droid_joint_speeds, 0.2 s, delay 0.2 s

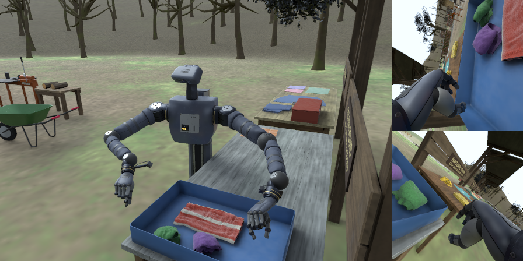R joints 65 41 -76 95 19 -41 60, 684 -122 918, 45 14 -88, 84 27 47, 26, tips 15 18 125, 15 75 125, 6 43 74, -10 41 66, -22 39 60. L joints 75 49 -77 43 127 -38 -97, 755 463 927, 57 19 -80, -54 82 -19, 23, tips 15 -21 124, 15 -73 125, 6 -44 74, -10 -40 66, -21 -39 59. Torso joints 666. Base. Camera 1547 459 1616, -90 -26 -34, -27 96 -2

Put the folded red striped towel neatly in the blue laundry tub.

[0.00, 0.00, 0.00, 0.00, 0.00, 0.00, 0.00, 0.73, 0.000, 0.000, 0.000, 0.000, 0.000, 0.000, 0.000, 0.000, 0.000, 0.000, 0.000, 0.000, 0.000, 0.000, 0.000, 0.02, -0.06, -0.01, -0.07, 0.03, -0.68, -0.04, 0.77, 0.000, 0.000, 0.000, 0.000, 0.000, 0.000, 0.000, 0.000, 0.000, 0.000, 0.000, 0.000, 0.000, 0.000, 0.000, 0.000, 0.000, 0.000, 0.00]
